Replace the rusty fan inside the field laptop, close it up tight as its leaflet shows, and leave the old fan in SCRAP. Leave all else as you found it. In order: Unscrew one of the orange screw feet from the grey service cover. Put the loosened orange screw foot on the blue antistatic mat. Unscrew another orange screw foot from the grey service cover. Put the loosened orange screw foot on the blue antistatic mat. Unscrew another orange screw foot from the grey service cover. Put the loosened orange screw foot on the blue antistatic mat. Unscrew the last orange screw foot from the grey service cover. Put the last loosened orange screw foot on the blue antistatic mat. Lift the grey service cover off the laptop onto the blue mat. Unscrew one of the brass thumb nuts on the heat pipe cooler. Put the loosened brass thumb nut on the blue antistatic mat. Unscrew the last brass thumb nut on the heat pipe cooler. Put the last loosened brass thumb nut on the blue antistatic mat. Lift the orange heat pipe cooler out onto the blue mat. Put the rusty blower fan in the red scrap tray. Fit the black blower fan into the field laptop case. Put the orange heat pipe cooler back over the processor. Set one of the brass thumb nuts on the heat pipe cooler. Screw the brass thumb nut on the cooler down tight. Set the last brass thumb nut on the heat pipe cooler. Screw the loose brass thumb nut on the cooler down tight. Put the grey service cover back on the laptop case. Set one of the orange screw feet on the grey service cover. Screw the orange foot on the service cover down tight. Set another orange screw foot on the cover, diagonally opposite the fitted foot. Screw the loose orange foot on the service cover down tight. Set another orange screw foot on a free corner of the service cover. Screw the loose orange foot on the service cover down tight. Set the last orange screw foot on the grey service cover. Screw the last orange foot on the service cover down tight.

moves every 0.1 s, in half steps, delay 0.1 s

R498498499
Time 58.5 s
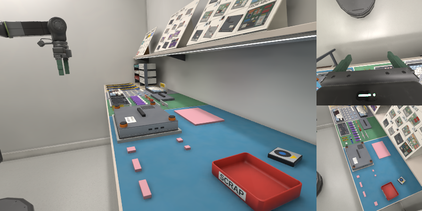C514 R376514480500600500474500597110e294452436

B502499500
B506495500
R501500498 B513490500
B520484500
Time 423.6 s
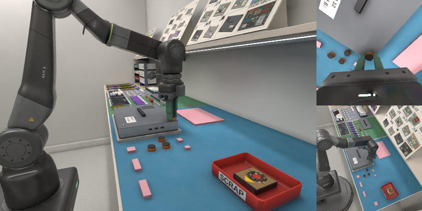C514 R510552402500600500568500573025e429454384

R501498498498622499500
R499498497498622499500
R499498497500622500500
R499498497500622500500
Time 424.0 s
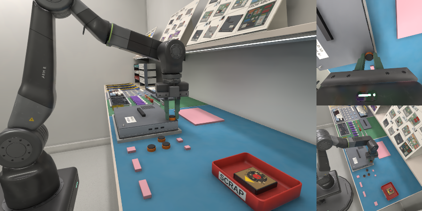C514 R511553402500600500600500493025e429454384

R499498497500622500500
R499498497500614500500
R498498499500574500500
hold
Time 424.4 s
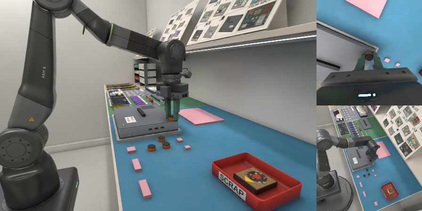C514 R511553402500600501561500421025e429454384

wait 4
R496498499
hold
hold
R496498499499494502510
R496498499497482501507
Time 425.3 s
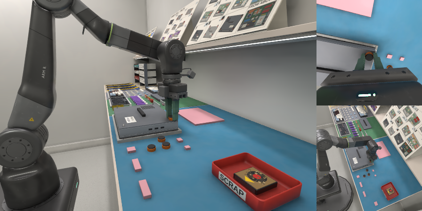C514 R511553402500600501558500418025e429454384

R496498499500442500500
R496498499500402500500
R496498499500382500500
R496498499500376500500
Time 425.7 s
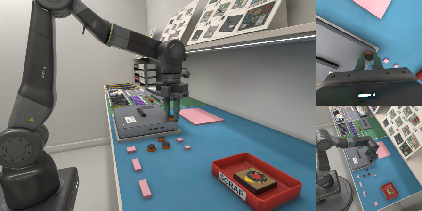C514 R511553402500600500590500456026e429454384

R498498499500376500500
R500498500500378500500
R500498500500378500500
R498498499500378500500
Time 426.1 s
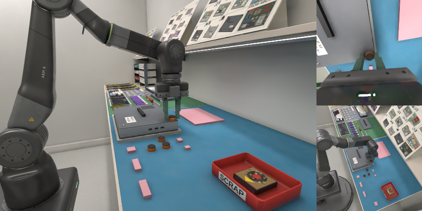C514 R510552402500600500590500543032e428454384

R498500499500378500500
R498500499500378500500
R498498499500378500500
R498498499500378500500
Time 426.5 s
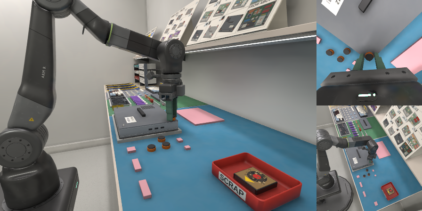C514 R510552402500600500522500598032e428454384

R498498499500378500500
R498500499500378500500
R498500499500378500500
R498498499500378500500
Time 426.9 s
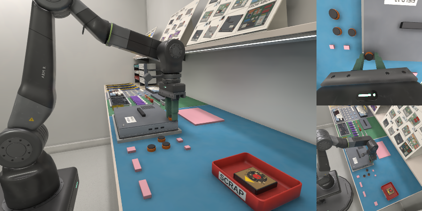C514 R510552402500600500438500578032e428454384

R500498500500378500500
R500498500500378500500
R498500499500378500500
R498498499500378500500
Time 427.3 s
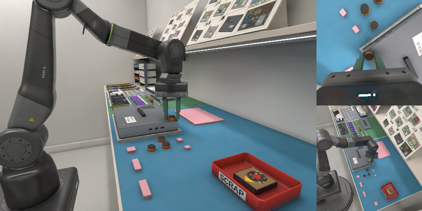C514 R511552402500600500400500500032e429454385

R498498499500378500500
R498498499500378500500
R498500499500378500500
R498500499500386500500
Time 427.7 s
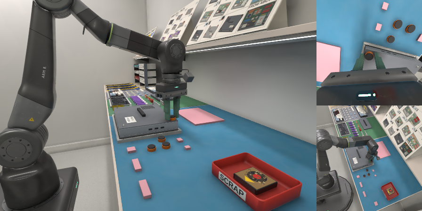C514 R510552402500600500437499422032e429454385

R498500499502428501500
R498498499
R498498499501496498500
hold
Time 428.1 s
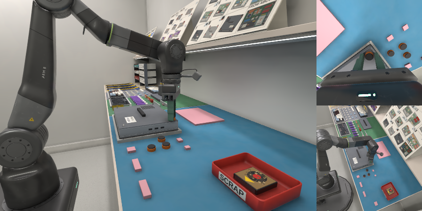C514 R510552402499600500476500403032e429454384

hold
R500498500500508500484
R500498500500520500500
R498500499500558500500
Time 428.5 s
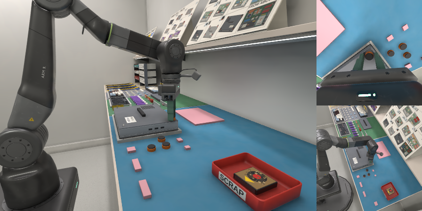C514 R510552402500600500472500404032e428454384

R498500499500598500500
R498500499500618500500
R498500499500622500500
R498500499500622500500
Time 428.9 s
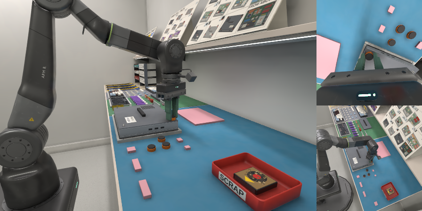C514 R510552402500600500417500445024e429454384

R498500499500622500500
R498498499500622500500
R498498499500622500500
R498498499500622500500
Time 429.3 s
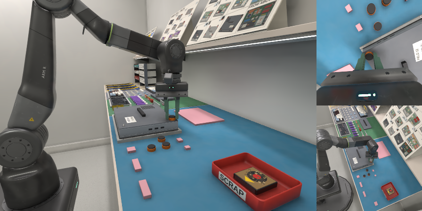C514 R511552402500600500405500530024e429454385

R498498499500622500500
R498498499500622500500
R498498499500622500500
R498498499500622500500
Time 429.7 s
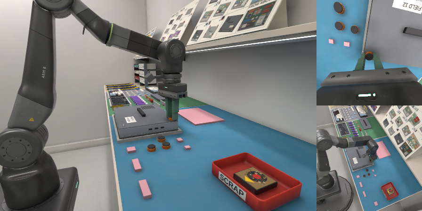C514 R511552402500600500464500593024e429454385

R498498499500622500500
R498498499500622500500
R498498499500622500500
R498498499500622500500
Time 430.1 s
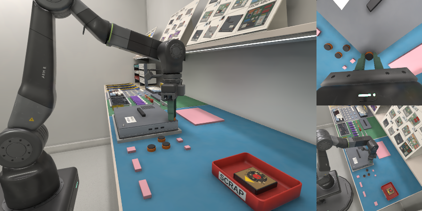C514 R511552402500600500550500586024e429454385

R498498499500624500500
R498498499500624500500
R498498499500624500500
R498498499500626500500
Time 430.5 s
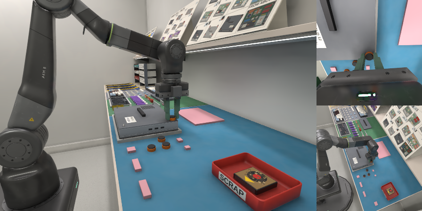C514 R511552402499600500599501516025e429454385

R498498499500624500500
R498498499498624499500
R498498499498616499500
R498498499500576500500
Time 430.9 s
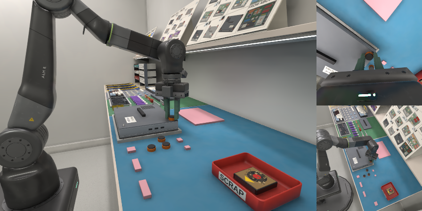C514 R510552402500600500575500433026e429454385

hold
hold
hold
R498498499500502500512
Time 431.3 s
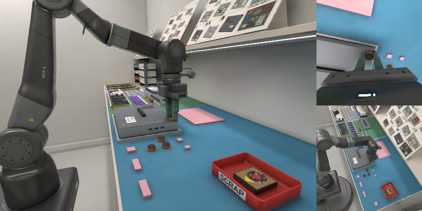C514 R510552402499600500558500418024e429454384

hold
hold
hold
R498492499501480498500
R497476497501446498500
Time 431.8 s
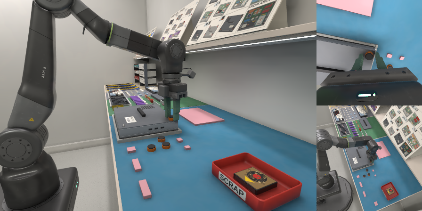C514 R510552402499600500558500419036e428454384

R490472486500418500500
R482484466500400500500
R474496453500392500500
R471504449500388500500
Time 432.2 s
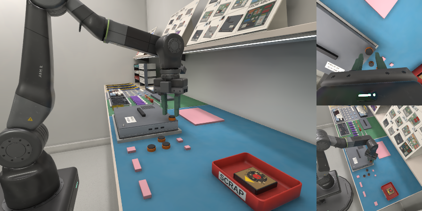C514 R508548398500600500595500468036e424453381

R471508449500388500500
R471514449500390500500
R476520455500390500500
R480530467498388499500
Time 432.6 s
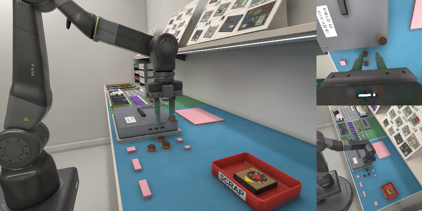C514 R502551387500600500588500547036e420451377

R488532481498412499500
R494528492500456500500
R499518497
R498508499
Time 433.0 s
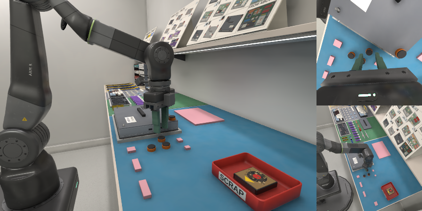C514 R500557383500600500554500584036e421451377

hold
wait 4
R500500500
hold
R500500500
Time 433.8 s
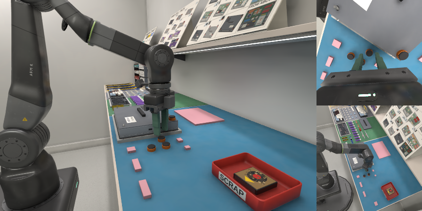C514 R500558383500600500555500584036e421452377

hold
hold
R498508499
R498518499
R500524500
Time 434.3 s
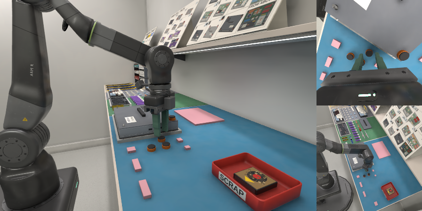C514 R500560383500600500555500584036e422452378

R500524500
R498520499
R498512499
hold
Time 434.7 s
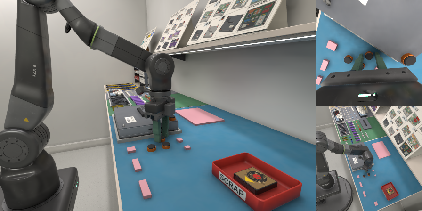C514 R500564383500600500555500584036e424452378

R500500500
hold
hold
R498500499500500500484
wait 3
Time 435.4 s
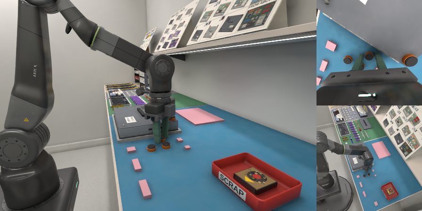C514 R500564383500600500555500584025e425453378

R497496501500494500500
R497482501500470500500
R497464501500442500500
R493442508500418500500
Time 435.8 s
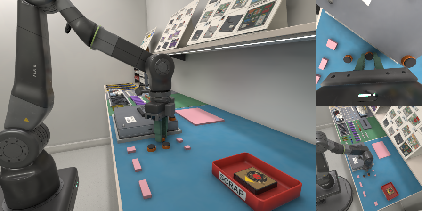C514 R500562383500600500542500591025e423452378

R485430518500402500500
R470432536500394500500
R457446555500390500500
R448468568500390500500
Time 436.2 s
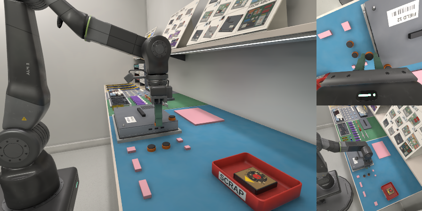C514 R496548389500600500471500596025e412450376

R442486573500392500500
R440496574499392502500
R439496576500392500500
R439498576502392501500
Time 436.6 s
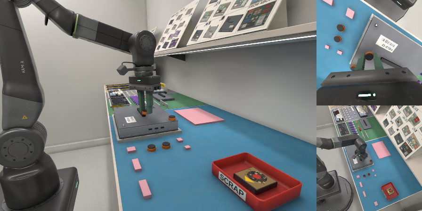C514 R484545405500600499411501545025e404449376

R441498575502392501500
R441498575501392503500
R441498577499392502500
R441498577500392500500
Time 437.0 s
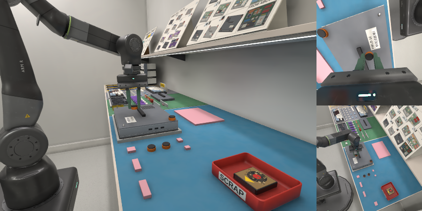C514 R471545421500600499405500468025e400448375

R441498575502392501500
R441496575501392503500
R442498573501394503500
R449500567502394501500
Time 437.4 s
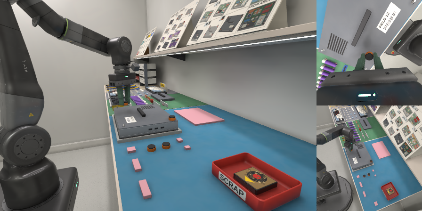C514 R459544437500600499457499410025e400449377

R456502557502392501500
R465508545502396501500
R476514532499408502500
R488516517500442500500
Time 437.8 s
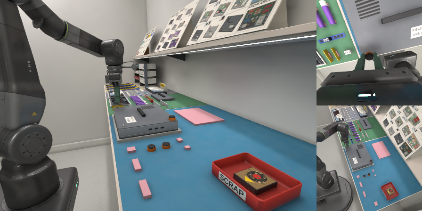C514 R450546448500600500532500405025e400449381

R496516505502478501500
R499512497
hold
R501500498
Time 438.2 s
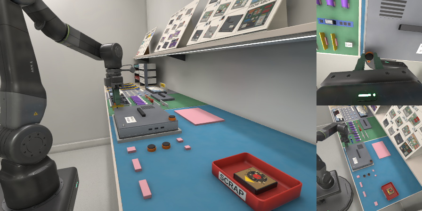C514 R449549450500600500548500412025e401449382

hold
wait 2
R501506498
R499514497
R499514497
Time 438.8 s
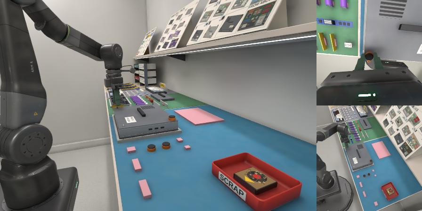C514 R449550449500600500548500412025e401449383

R498510499
R500504500
hold
R500500500
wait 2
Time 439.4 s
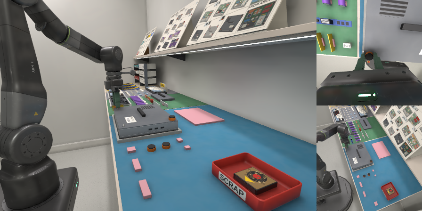C514 R449552449500600500548500412024e401449383

R500502500500506500500
R500502500500520500500
R500502500500558500500
R500502500500598500500
R500502500500618500500
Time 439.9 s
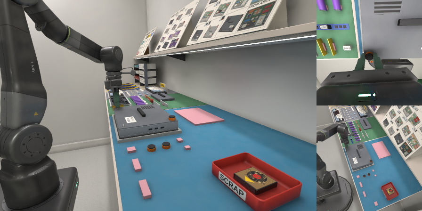C514 R449552449500600500520500402024e401449383

R500502500500622500500
R500502500500624500500
R500502500500624500500
R500502500500624500500
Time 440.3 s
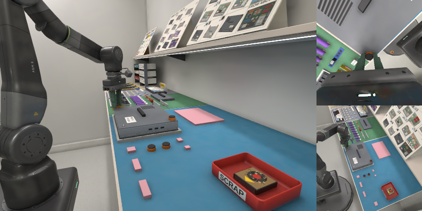C514 R449552449500600500437500423024e401449383

R500502500500622500500
R500502500500622500500
R500502500500624500500
R500502500500624500500
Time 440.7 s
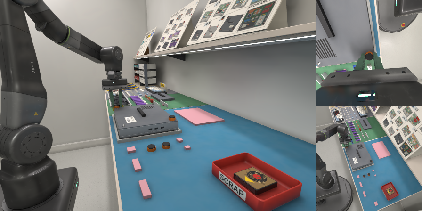C514 R449552450500600500400500501024e401449383

R500502500500624500500
R500502500500624500500
R501500498500624500500
R501500498500622500500
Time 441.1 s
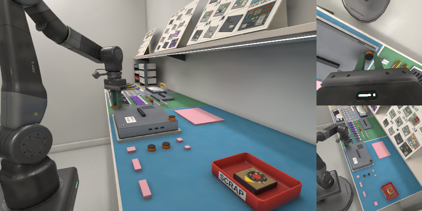C514 R449552449500600500438500579024e401449383

R500500500500622500500
R500500500501622498500
R500500500501622498500
R500500500500622500500
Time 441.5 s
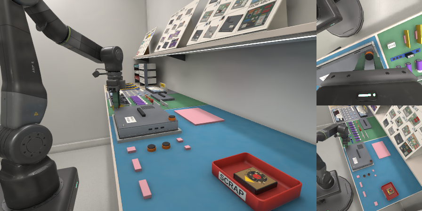C514 R449552449500600500523500597024e401449383

R500500500502622501500
R498498499500622500500
R500498500500622500500
R500498500501622498500
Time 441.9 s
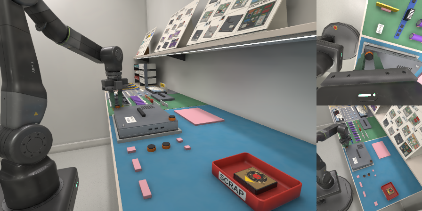C514 R449552449500600499590500543024e401449383

R500498500501614498500
R500498500501574498500
hold
R500498500502504501500
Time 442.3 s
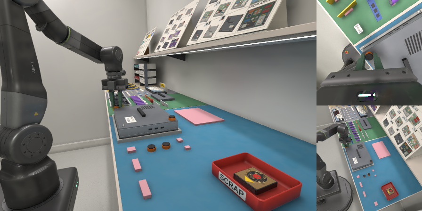C514 R449552449500600499598500478024e401449383

hold
hold
R500498500500494500510
R500498500500480500507
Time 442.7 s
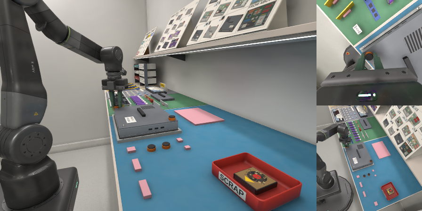C514 R449552449500600500598500478024e401449383

R500498500500440500500
R499498497500402500500
R499500497500382500500
R501500498500378500500
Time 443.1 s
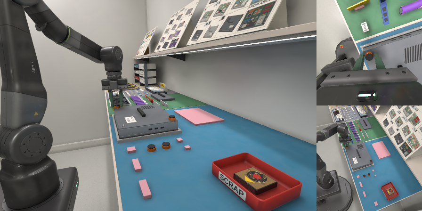C514 R449551449500600500596500529031e401449383

R501500498500378500500
R501500498499378502500
R500500500499378502500
R500500500500378500500
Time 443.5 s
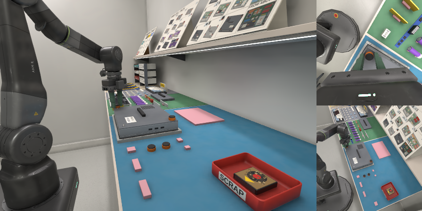C514 R449552449500600500537500593031e401449383

R500498500500378500500
R501498498500378500500
R501500498500378500500
R501500498500378500500
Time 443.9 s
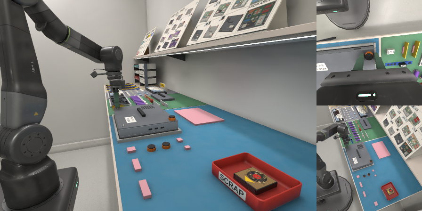C514 R449552449500600500450500587031e401449383

R500500500500378500500
R500498500500378500500
R499498497500378500500
R499500497500378500500
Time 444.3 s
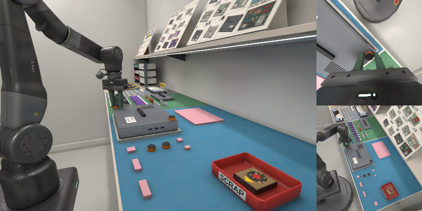C514 R449551450500600500401500515031e401449383

R501500498500378500500
R500500500500378500500
R500498500500378500500
R501498498500378500500
